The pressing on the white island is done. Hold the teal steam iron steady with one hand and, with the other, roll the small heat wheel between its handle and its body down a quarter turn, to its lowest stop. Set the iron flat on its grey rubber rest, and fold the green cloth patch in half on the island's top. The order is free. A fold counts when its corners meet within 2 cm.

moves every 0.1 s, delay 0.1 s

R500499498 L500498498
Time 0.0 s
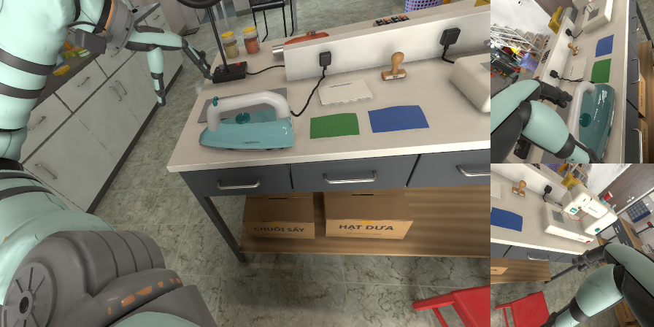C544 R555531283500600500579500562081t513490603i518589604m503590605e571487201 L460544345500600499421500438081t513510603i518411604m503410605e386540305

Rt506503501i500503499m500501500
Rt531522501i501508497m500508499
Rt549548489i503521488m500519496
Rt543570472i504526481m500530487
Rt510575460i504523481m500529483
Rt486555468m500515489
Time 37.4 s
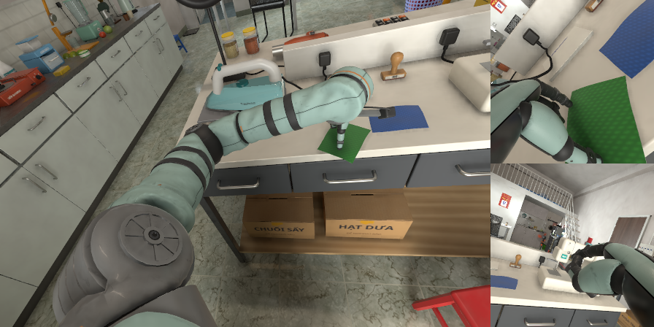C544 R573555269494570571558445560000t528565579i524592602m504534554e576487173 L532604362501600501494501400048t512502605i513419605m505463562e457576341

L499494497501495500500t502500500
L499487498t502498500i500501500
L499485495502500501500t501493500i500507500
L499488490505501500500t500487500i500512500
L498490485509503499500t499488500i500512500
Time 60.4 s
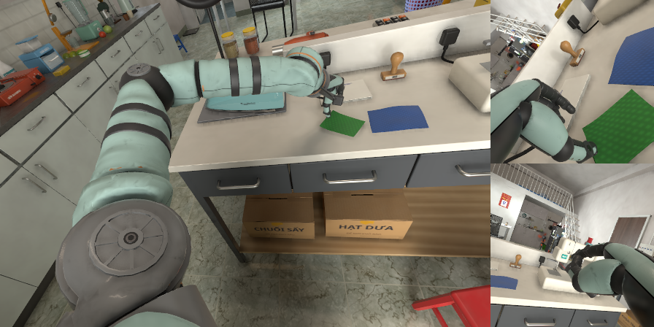C544 R573555269494570571558445560000t528565579i524592602m504534554e576487173 L535595379511599512435516426030t513490604i512432605m505463563e442541343

hold
hold
L498501498497500503500t500497500i501503500
L496504497494500505500t500495500i501505500
L496505496494500505500t500495500i500505500
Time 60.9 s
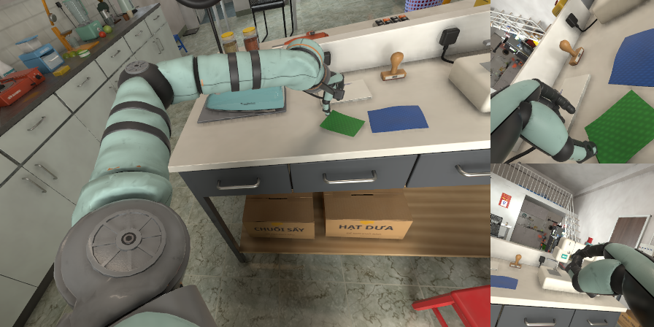C544 R573555269494570571558445560000t528565579i524592602m504534554e576487173 L534594379508599509435511425029t513489604i512432605m505463563e443540343

L497505496494500505500t500496500i500505500
L498507497t500496500
L499508498499500501500i500503500m500500499
L499508498t500499500i500501500m500501500
L499508499t500499500i500502500m500501500
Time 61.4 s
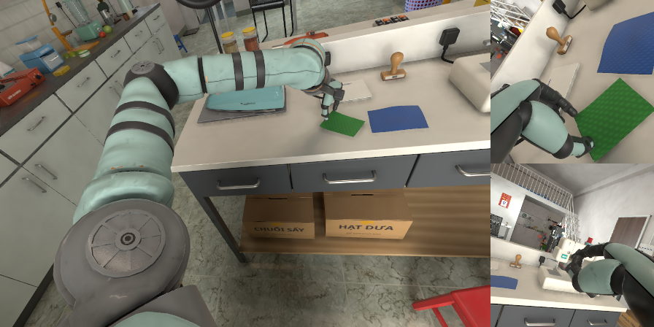C544 R573555269494570571558445560000t528565579i524592602m504534554e576487173 L533599377501600500434501425019t513483604i513439605m505463562e444542344

L500507499t500495499i500505499m500500498
L500504498t500499500i500501500m500499500
L500503499i500499500e505501501
L500503499e505500501
L499503498m500500501
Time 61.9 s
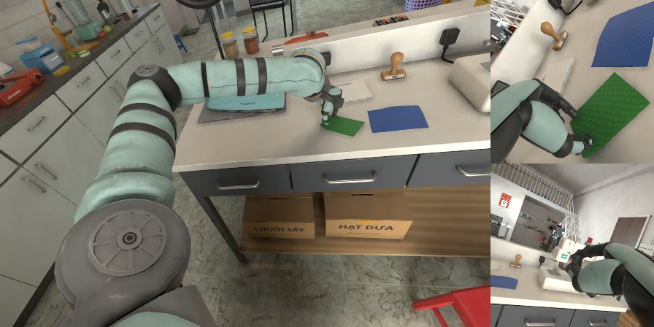C544 R573555269494570571558445560000t528565579i524592602m504534554e576487173 L533603377501600500434501425016t513481604i513441605m505463562e445542344

L499502499
hold
Lt499501500
Lt499498500i499501500
Lt500496500i500504500
hold
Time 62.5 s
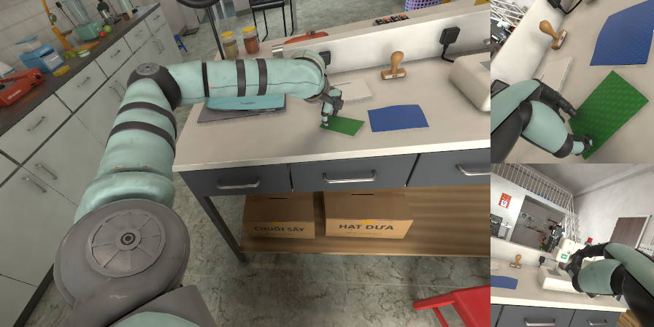C544 R573554269494570571558445560000t528565579i524592602m504534554e576487173 L532604377501600500434501425017t513481604i513440605m505463563e445542344

Lt500498500i500502500
Lt500495499i501505499m500500497
hold
hold
Lm500500497
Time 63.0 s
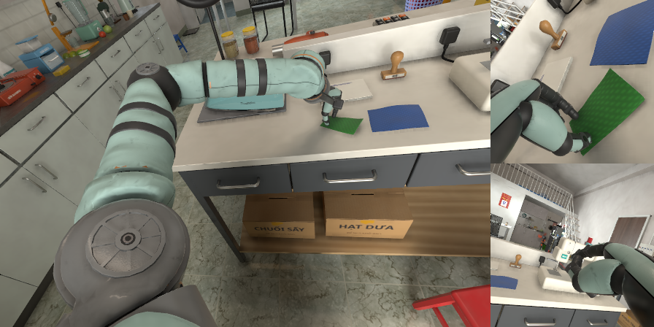C544 R573554269494570571558445560000t528565579i524592602m504534554e576487173 L532604377501600500434501425011t513478604i513444605m505463560e445542344

hold
Lt500497500i500503500m500500497
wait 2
Lt500499500i500501500m500500501
Lt500502500i500499500m500500504
L500498499t500503500i500498500
